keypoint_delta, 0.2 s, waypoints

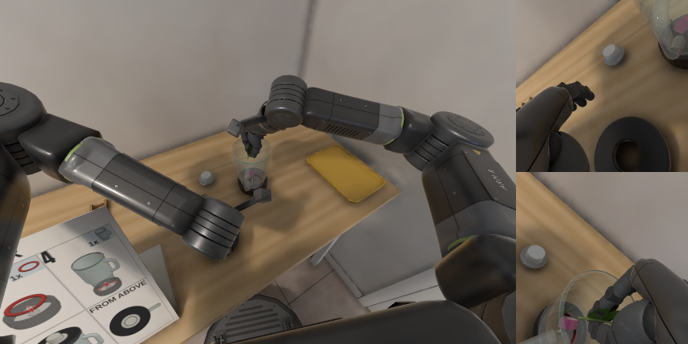R -18 382 406, 0 100 0, -56 0 83, 0, tips 15 36 123, 22 47 124, 6 54 123, -10 43 56, -22 42 51. L -110 462 219, 0 100 0, 57 0 -82, 96, tips 15 27 114, 21 -121 114, 4 -122 115, -13 -123 111, -28 -117 92. Base. Head -10 49. Camera 543, 0 76 65, 100 0 0

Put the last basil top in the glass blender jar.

R500500500t501500500i501499500m500501500r500500500l501500500 L500500500497500504502500496t501501499i500500500m500500500r500501500l500499500 B500500500
